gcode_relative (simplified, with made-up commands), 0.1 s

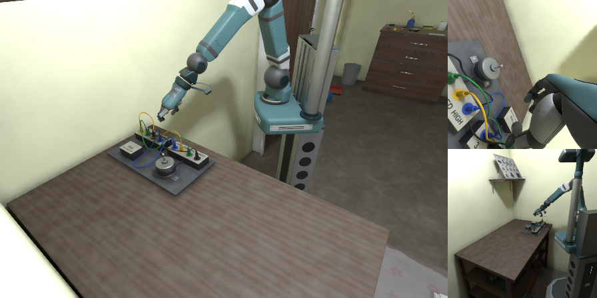R 530 228 190, 39 -23 -89, 54 84 2, 26, tips 16 18 107, 16 75 107, 6 44 74. Base. Camera 327 1087 667, -2 -80 -60, -100 3 -2

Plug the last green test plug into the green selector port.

G91 G1 X-1.8 Y0.4 Z0.7 A0.0 B0.5 C-0.1 S26.4
